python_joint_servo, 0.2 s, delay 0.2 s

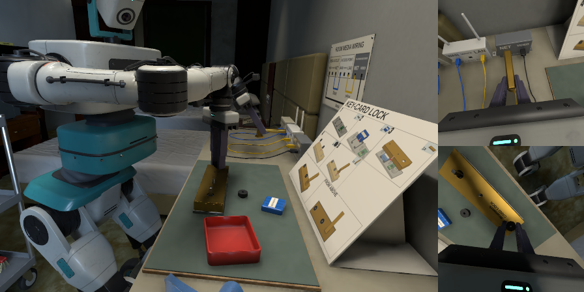R joints 90 -2 -87 92 -90 93 -139, 360 90 58, 0 0 -100, -80 60 0, 26. L joints 108 92 -104 135 -117 75 61, 435 401 104, 55 15 -82, 26 -97 0, 21. Torso joints 237. Base. Camera 609 -606 344, -32 90 -30, 94 35 4
right.servo_j([1.569, -0.035, -1.522, 1.598, -1.571, 1.622, -2.430])
right.gripper.move(0.026)
left.servo_j([1.886, 1.609, -1.817, 2.349, -2.050, 1.308, 1.060])
left.gripper.move(0.021)
torso.move(0.237)
base.move(0.000, 0.000, 0.000)

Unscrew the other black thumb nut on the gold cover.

right.servo_j([1.570, -0.035, -1.523, 1.599, -1.569, 1.620, -2.866])
right.gripper.move(0.041)
left.servo_j([1.886, 1.610, -1.817, 2.351, -2.051, 1.308, 1.060])
left.gripper.move(0.012)
